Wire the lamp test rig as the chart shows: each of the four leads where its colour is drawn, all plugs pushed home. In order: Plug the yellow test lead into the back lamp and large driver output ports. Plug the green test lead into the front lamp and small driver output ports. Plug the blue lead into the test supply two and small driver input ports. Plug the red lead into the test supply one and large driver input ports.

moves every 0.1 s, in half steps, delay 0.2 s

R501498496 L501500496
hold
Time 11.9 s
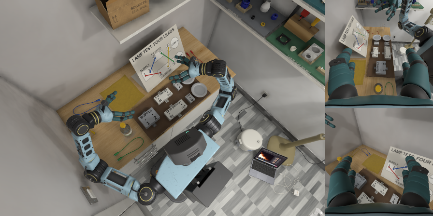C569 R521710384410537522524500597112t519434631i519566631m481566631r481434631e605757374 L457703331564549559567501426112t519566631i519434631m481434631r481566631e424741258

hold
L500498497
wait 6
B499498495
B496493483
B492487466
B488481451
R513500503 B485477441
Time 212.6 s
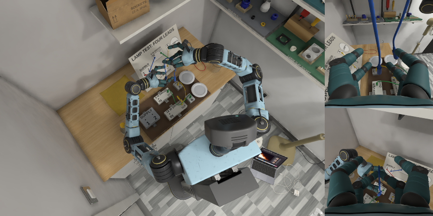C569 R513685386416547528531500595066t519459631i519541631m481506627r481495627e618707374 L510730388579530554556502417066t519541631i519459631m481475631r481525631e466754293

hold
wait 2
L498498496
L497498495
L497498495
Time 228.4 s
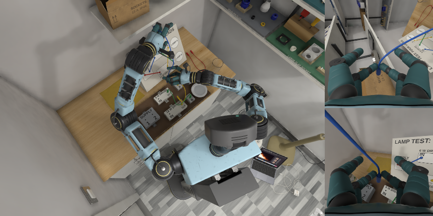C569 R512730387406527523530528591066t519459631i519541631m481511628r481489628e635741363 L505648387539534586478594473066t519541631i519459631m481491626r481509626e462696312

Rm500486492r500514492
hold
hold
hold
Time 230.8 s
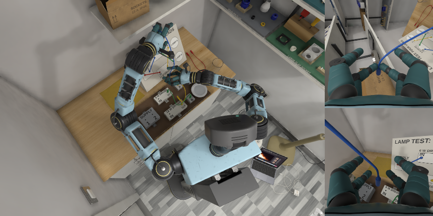C569 R512730387406527523530528591066t519459631i519541631m481525631r481475631e635741363 L506648387539534586478594473066t519541631i519459631m481491626r481509626e462696312

hold
hold
hold
hold
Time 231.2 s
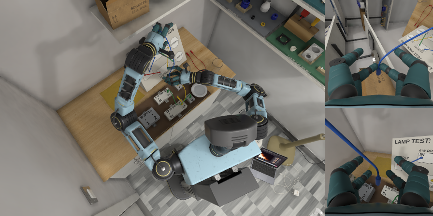C569 R512730387406527523530528591066t519459631i519541631m481525631r481475631e635741363 L506648387539534586478594473066t519541631i519459631m481491626r481509626e462696312

hold
hold
hold
hold
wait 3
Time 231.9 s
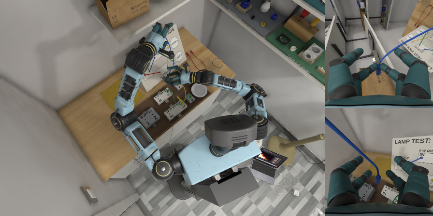C569 R512730387406527523530528591066t519459631i519541631m481525631r481475631e635741363 L506648387539534586478594473066t519541631i519459631m481491626r481509626e462696312

hold
hold
hold
hold
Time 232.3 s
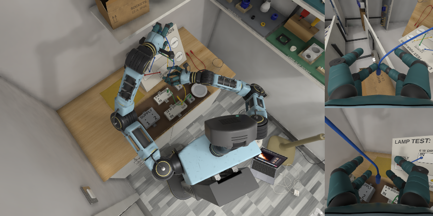C569 R512730387406527523530528591066t519459631i519541631m481525631r481475631e635741363 L506648387539534586478594473066t519541631i519459631m481491626r481509626e462696312

hold
hold
hold
hold
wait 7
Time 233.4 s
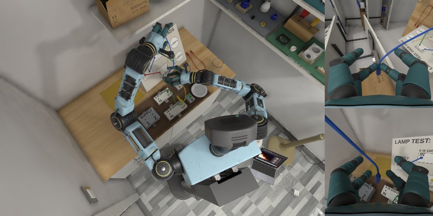C569 R512730387406527523530528591066t519459631i519541631m481525631r481475631e635741363 L506648387539534586478594473066t519541631i519459631m481491626r481509626e462696312

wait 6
R505498494
R506496492
R506496492
hold
hold
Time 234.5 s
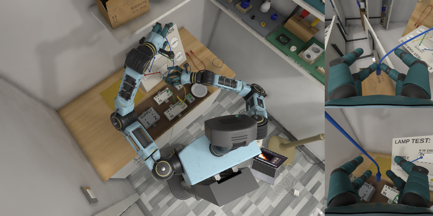C569 R512730386406527523530528591066t519459631i519541631m481525631r481475631e635741363 L505648387539534586478594473066t519541631i519459631m481491626r481509626e462696312

hold
Rm500492500r500508500
Rm500486497r500514497
Rm500484495r500516495
Rm500484494r500516494
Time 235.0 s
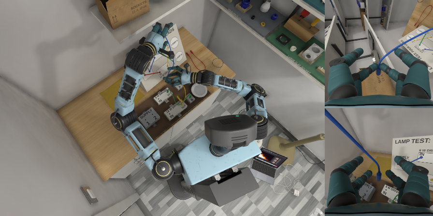C569 R513730386406527523530528591066t519459631i519541631m481522631r481478631e635741363 L505648388539534586478594473066t519541631i519459631m481491626r481509626e462696312

Rm500485493r500515493
Rm500486492r500514492
Rm500486492r500514492
Rr500513493
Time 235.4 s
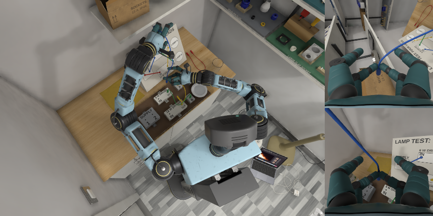C569 R513730386406527523530528591066t519459631i519541631m481506626r481494625e635741363 L506648387539534586478594473066t519541631i519459631m481491626r481509626e462696312

hold
hold
hold
Rm500516505r500484505
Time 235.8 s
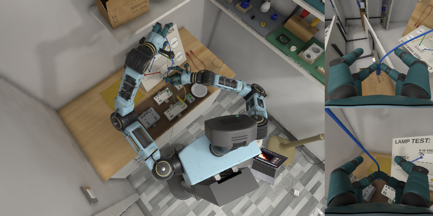C569 R513730386406527523530528591066t519459631i519541631m481505625r481494625e635741363 L506648387539534586478594473066t519541631i519459631m481491626r481509626e462696312

hold
Rm500516505r500484505
Rm500512503r500488503
hold
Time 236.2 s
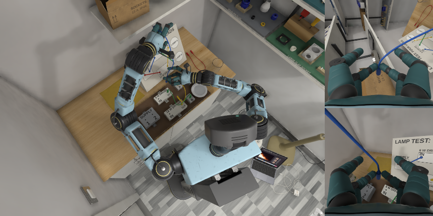C569 R513730386406527523530528591066t519459631i519541631m481513628r481486628e635741363 L506648387539534586478594473066t519541631i519459631m481491626r481509626e462696312

hold
hold
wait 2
R494500498
R488502498
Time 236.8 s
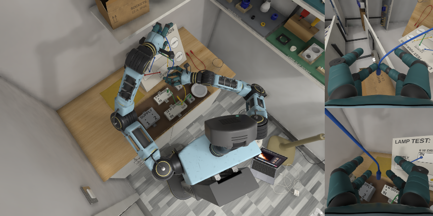C569 R513730386406527523530528591066t519459631i519541631m481525631r481475631e635741363 L506648387539534586478594473066t519541631i519459631m481491626r481509626e462696312

R488502498
hold
hold
R501498498
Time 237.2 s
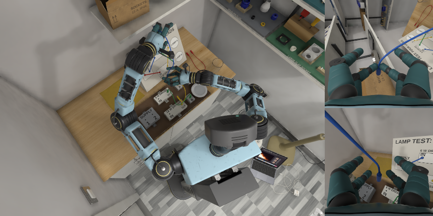C569 R511730386406527523530528591066t519459631i519541631m481525631r481475631e634741363 L505648387539534586478594473066t519541631i519459631m481491626r481509626e462696312

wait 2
R501498498
hold
R502498497
R502498497
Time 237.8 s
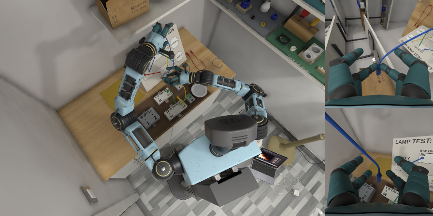C569 R511730386406527523530528591066t519459631i519541631m481525631r481475631e634741363 L506648387539534586478594473066t519541631i519459631m481491626r481509626e462696312

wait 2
Rm500492500r500509500
Rm500485497r500514497
Rm500484495r500516495
Rm500484494r500516494
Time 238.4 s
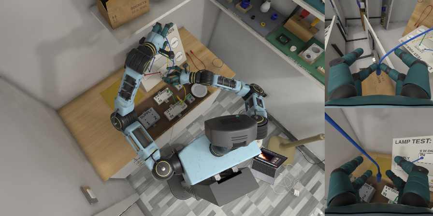C569 R511730387406527523530528591066t519459631i519541631m481522631r481478631e634741363 L506648387539534586478594473066t519541631i519459631m481491626r481509626e462696312

Rm500485493r500515493
Rm500486492r500514492
Rm500486492r500514492
Rm500486492
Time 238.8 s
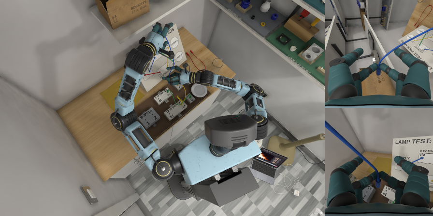C569 R511730387406527523530528591066t519459631i519541631m481506626r481494626e634741363 L506648387539534586478594473066t519541631i519459631m481491626r481509626e462696312

hold
hold
hold
hold
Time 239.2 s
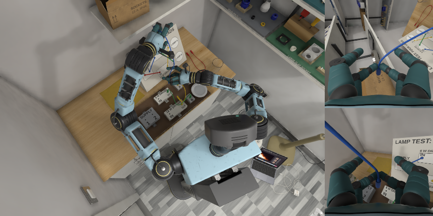C569 R511730387406527523530528591066t519459631i519541631m481505625r481494625e634741363 L506648387539534586478594473066t519541631i519459631m481491626r481509626e462696312

hold
Rm500515505r500486505
Rm500516505r500484505
Rm500516505r500484505
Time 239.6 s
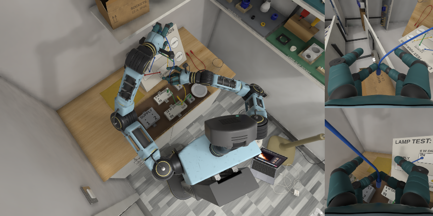C569 R511730387406527523530528591066t519459631i519541631m481505625r481494625e634741363 L506648387539534586478594473066t519541631i519459631m481491626r481509626e462696312

Rm500513503r500487503
hold
hold
Rm500502500r500498500
